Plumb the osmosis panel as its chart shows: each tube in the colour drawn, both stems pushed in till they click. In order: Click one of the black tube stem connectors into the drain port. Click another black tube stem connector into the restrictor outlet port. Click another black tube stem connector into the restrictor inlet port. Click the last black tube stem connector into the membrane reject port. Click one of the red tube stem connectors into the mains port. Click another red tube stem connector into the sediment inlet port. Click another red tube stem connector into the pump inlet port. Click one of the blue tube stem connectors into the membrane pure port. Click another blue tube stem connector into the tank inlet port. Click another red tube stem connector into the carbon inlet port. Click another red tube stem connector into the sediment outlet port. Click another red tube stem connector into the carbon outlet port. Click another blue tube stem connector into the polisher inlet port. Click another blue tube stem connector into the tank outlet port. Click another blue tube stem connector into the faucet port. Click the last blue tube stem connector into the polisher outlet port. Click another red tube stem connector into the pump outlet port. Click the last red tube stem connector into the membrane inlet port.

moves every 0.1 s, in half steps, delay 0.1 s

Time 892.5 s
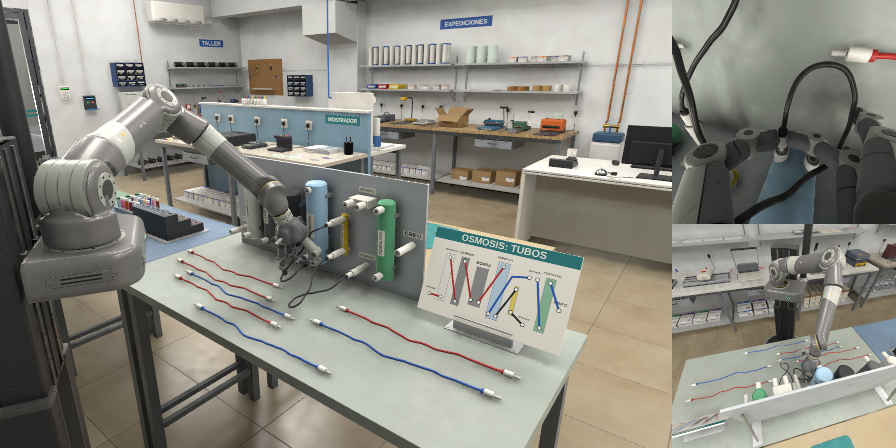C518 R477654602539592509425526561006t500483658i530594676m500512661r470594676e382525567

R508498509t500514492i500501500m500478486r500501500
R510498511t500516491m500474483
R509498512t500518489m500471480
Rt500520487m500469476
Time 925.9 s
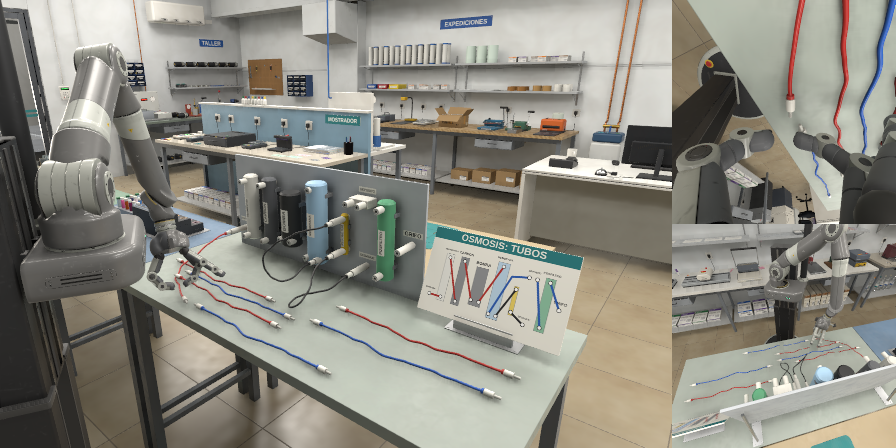C518 R381656568520594474589494545023t500476657i530625657m500522660r470625657e357499552

hold
hold
hold
hold
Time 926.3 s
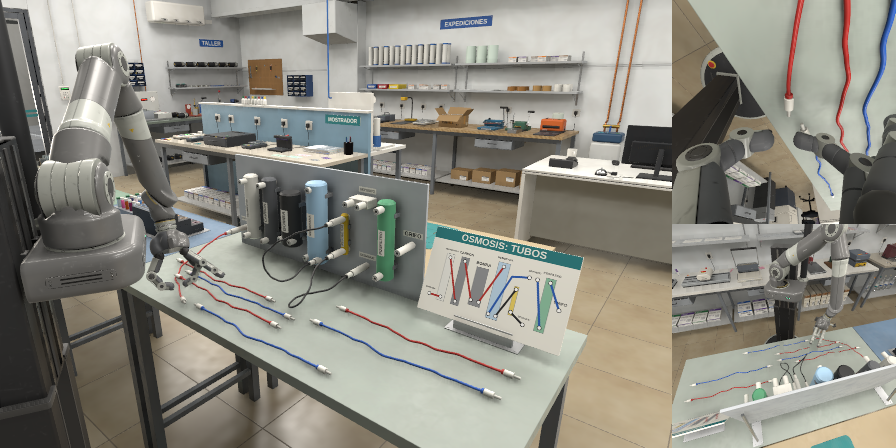C518 R381656567519594473590495543023t500476657i530625657m500522660r470625657e358498552

hold
R500510507500498500500
R503522515500494500500
R504536521500488500500
R502544524500486500500
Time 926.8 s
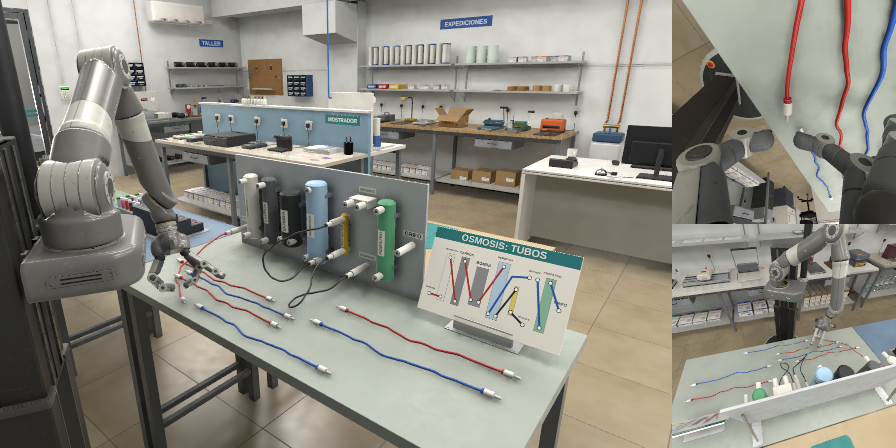C518 R381658569519594473589495545023t500476657i530625657m500522660r470625657e358501554

R502544517500488500500
R501540510502492501500
R501528505
R501516503
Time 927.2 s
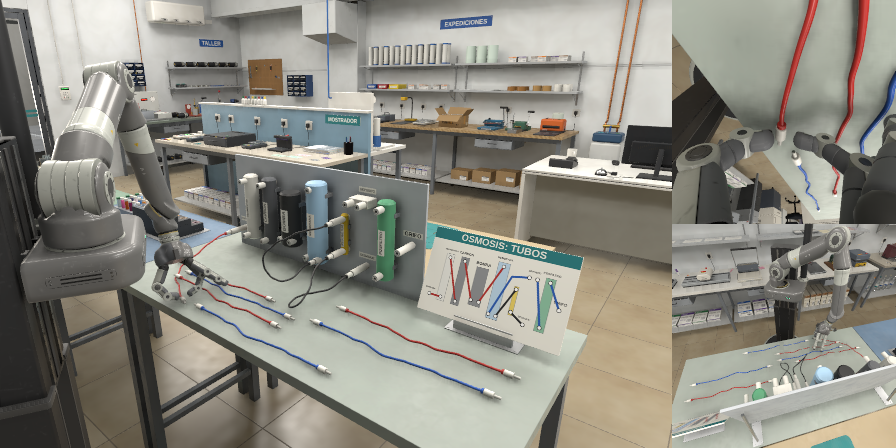C518 R382668573521594474585495553023t500476657i530625657m500522660r470625657e357509559

R500510500
Rt500500501i500498502
hold
Ri500497503
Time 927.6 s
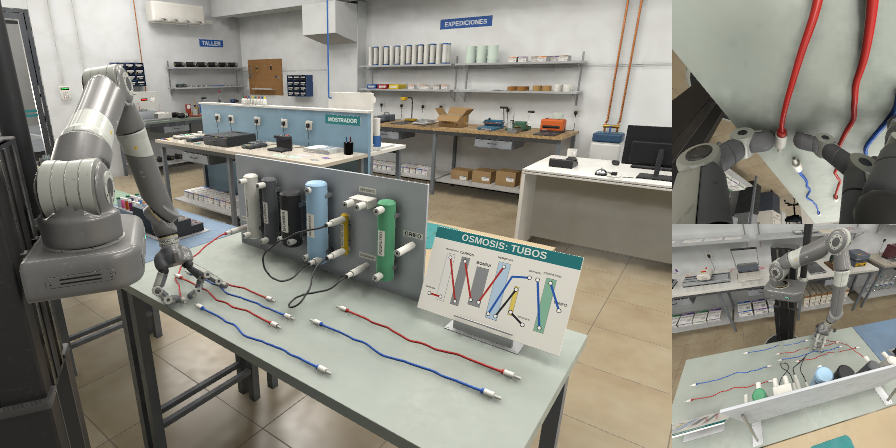C518 R382669573522595476585494552022t500477656i530627655m500522660r470625657e356511560

Rt500503501m500496500
Rt500504501i500498502m500495500
hold
Rt500503501m500495500
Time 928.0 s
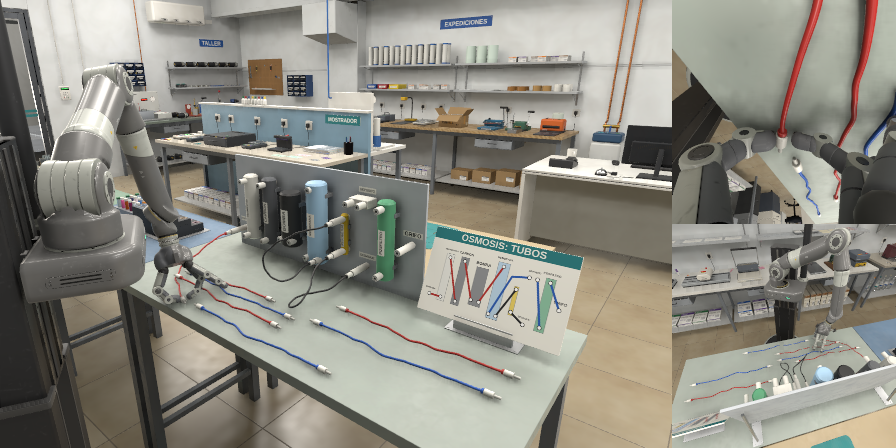C518 R382669573522595476585494552016t500479657i530627655m500518660r470625657e356511559

Rt500502501m500495500
Rt500502501m500495500
Rt500498501m500499500
Rt500504499i500495505m500492496r500498502
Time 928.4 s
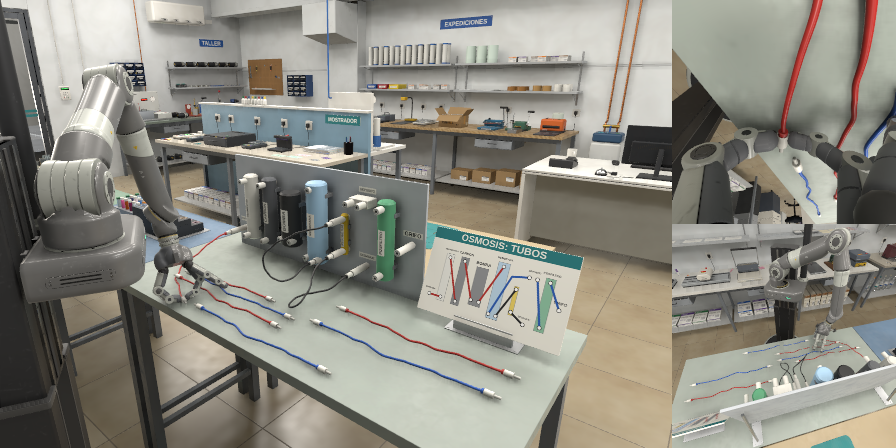C518 R382669573522595476585494552010t500481657i530627655m500514660r470625657e356511559

Rt500509495i500493506m500483490r500494505
Rt500513493m500478486r500492507
Rt500513493i500493507r500492506
Rr500492506
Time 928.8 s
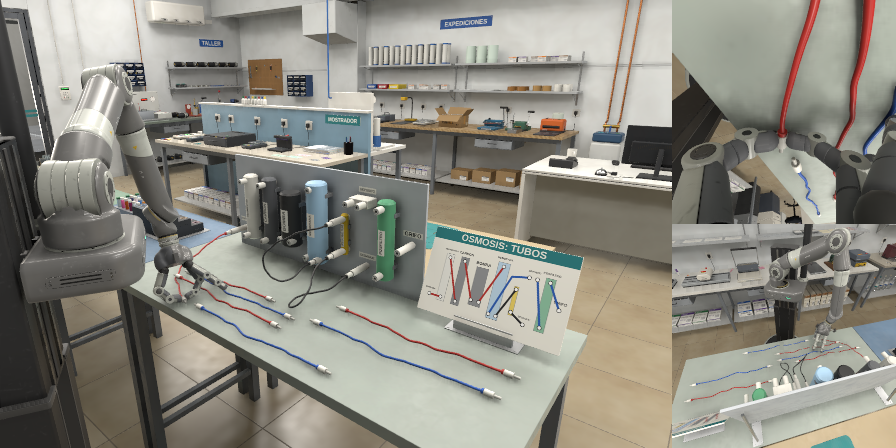C518 R382669573522595477585493552007t500481656i530626656m500512659r470619662e356511559

Rt500514493m500479487r500492506
Rr500492505
Rr500492505
R500502500496498502500t500516492m500475484
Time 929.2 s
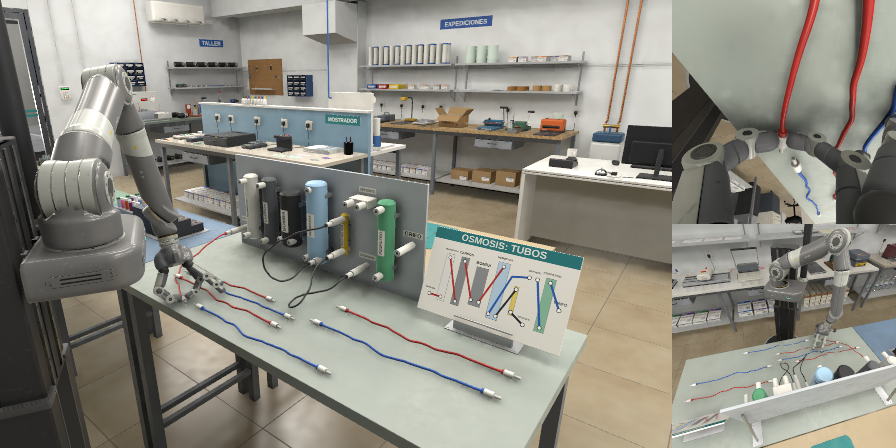C518 R382669573522595477585493552007t500482657i530626656m500512659r470608670e356511559

R500486500496496502500t500521487m500468476r500493504
R501462503496492502500t500522487i500493506m500467475
R504430509496476502500t500522486i500492506m500466474r500495503
R509410521498462499500t500519488i500492506m500469478r500495502
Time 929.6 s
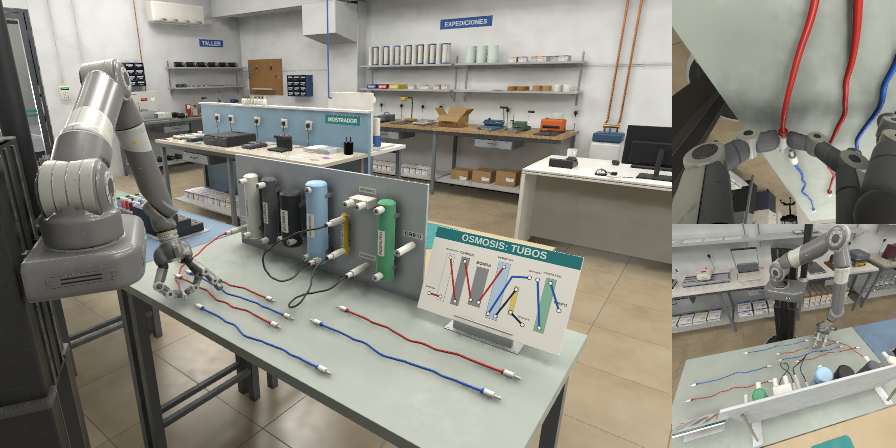C518 R382664574523594477582494557006t500483657i530619662m500513660r470601674e356507558

R513412538502454497500t500516490i500492506m500473482r500495502
R515428553503450495500i500492505m500474482
R520448565506450494500t500518489i500492505m500471479r500496501
R523466571507450495500t500520487i500492505m500468476
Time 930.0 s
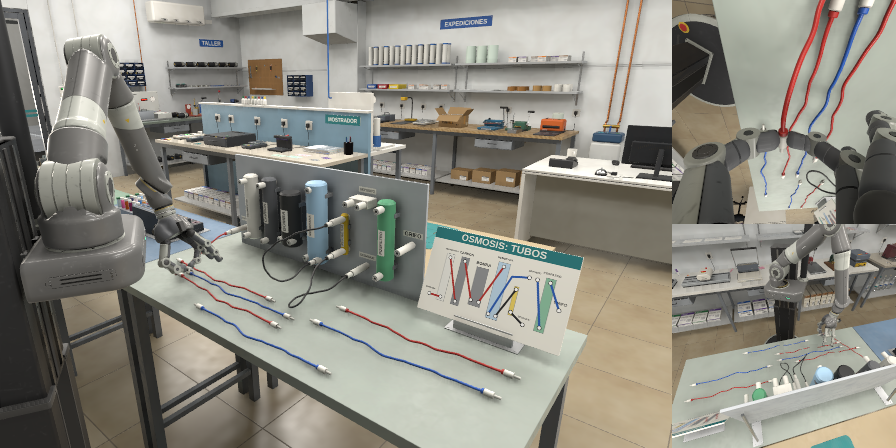C518 R385646584532594489557491582006t500483658i530609669m500512661r470596676e355494548

R523482576507450495500t500522485i500492505m500466473r500499500
R521494575509450496500i500492505
R520502572511450497500i500494503
R519506571510448499500
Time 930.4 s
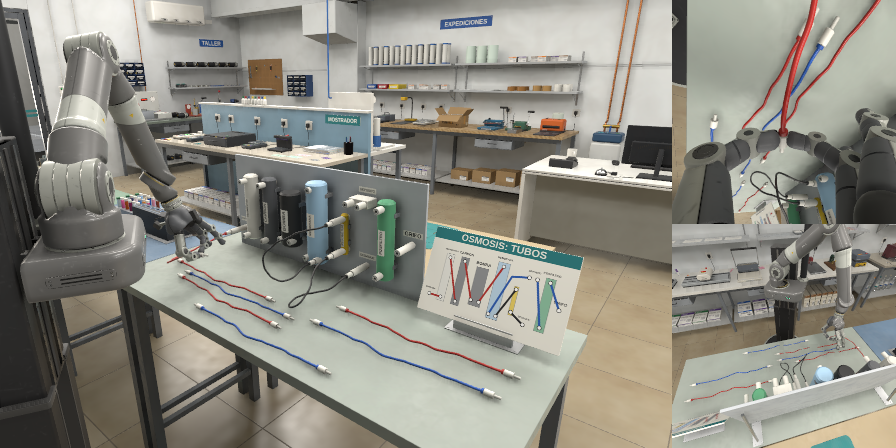C518 R390643601535593507521484596006t500483658i530600674m500513660r470594676e355493546

R519508571510448499500
R519512574512450500500i500498501
R517514575511450502500
R517514577510450503500
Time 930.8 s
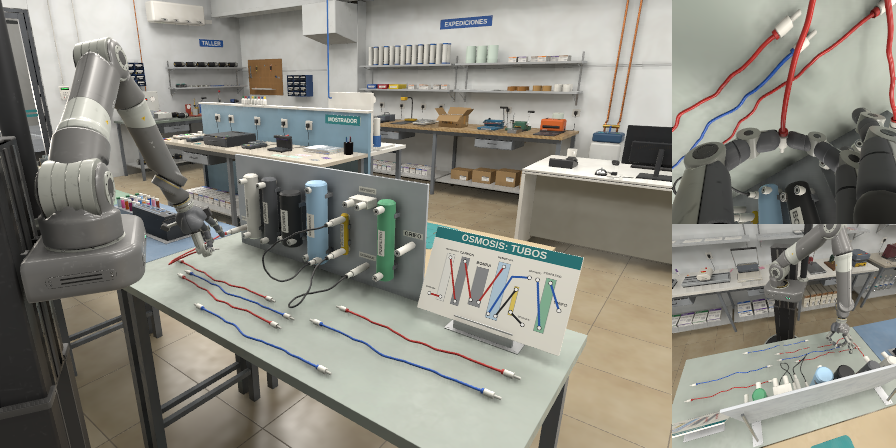C518 R394645618529592527483478596006t500483658i530597676m500513660r470594676e359496550

R516516579509450505500
R515518581509452505500
R514516575509456505500
R514514571506462506500e617538510
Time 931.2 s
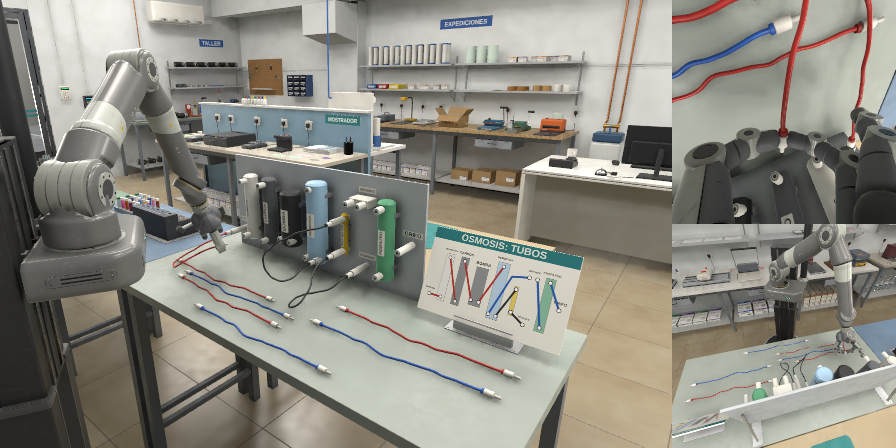C518 R397648635514591540449472582006t500483658i530596676m500513660r470594676e375501555

R518512568506466506500e626548502
R523510571506468506500e636562496
R529508570506470506500e634572488
R529502554506480506500e593560492
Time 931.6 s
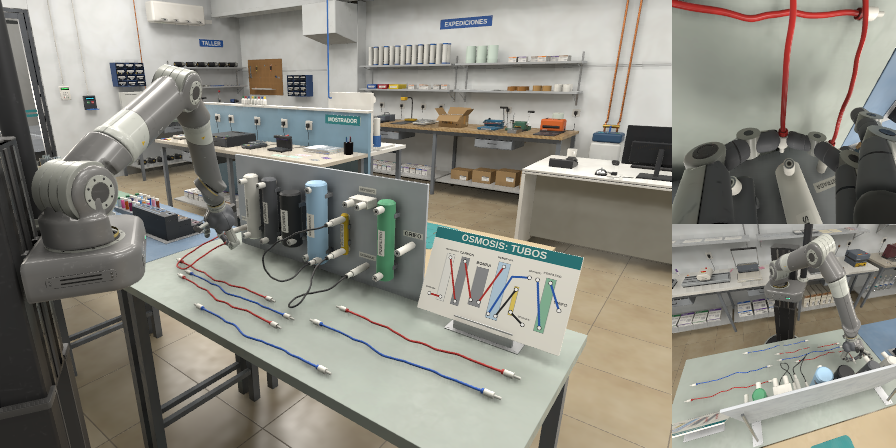C518 R401651651501590544431469565006t500483658i530596676m500513660r470594676e401512556

R524500535
R511498518
Rt500520487i500498500m500468476r500499501
Rt500517490i500496502m500472481r500495502
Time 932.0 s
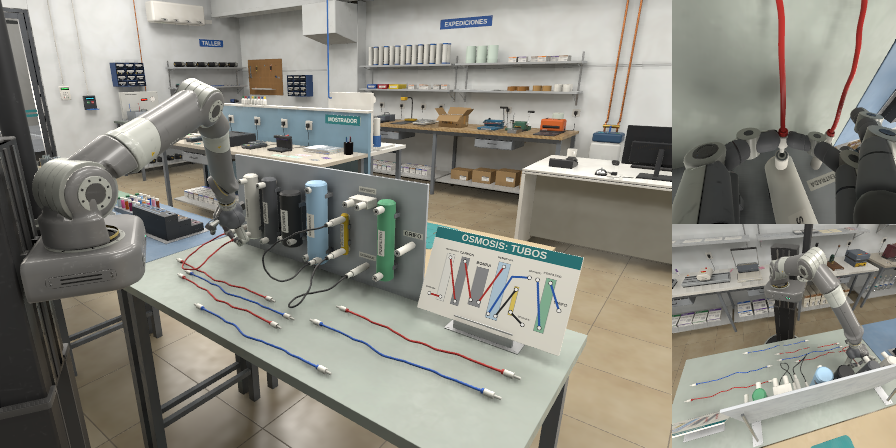C518 R405651658497589546428466560006t500483658i530596676m500513660r470594676e414521555

R500500500t500514492i500494503m500477485r500492503
Rt500510494i500494502m500482489r500496502
R501500505496500502500i500499500r500501500
R506498510495500504500i500502499r500504498
